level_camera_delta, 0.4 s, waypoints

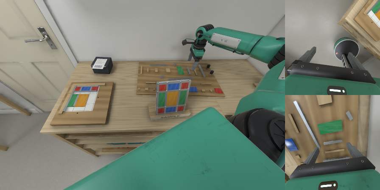R 345 470 648, 0 100 0, 3 0 100, 95. L -509 274 28, 0 100 0, 88 0 47, 110. Base. Head -28 52. Camera 549, 0 79 62, 100 0 0

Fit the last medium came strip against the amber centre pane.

R507502503500500500500 L500500500 B500500500
